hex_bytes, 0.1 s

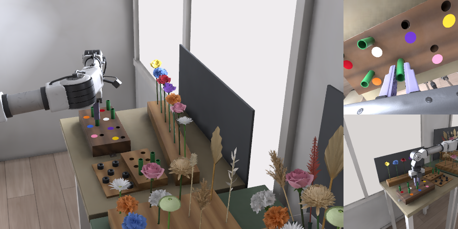R -275 837 1654, 0 100 0, 15 0 -99, 15. Camera 927, 0 45 89, 100 -1 0

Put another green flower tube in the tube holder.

7FE80486C800800800E88
